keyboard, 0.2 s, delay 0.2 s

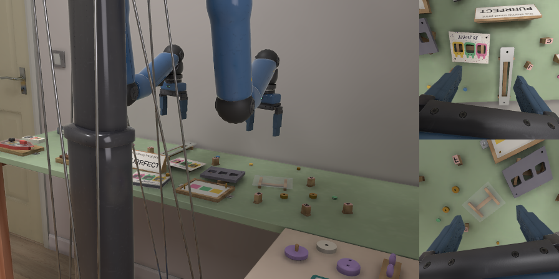R 184 316 1356, 0 100 -1, -75 0 66, 94. L -130 318 1584, 0 100 0, -75 0 66, 94. Base. Camera 516, 1 25 97, 100 -3 0

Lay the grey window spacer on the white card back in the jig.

-
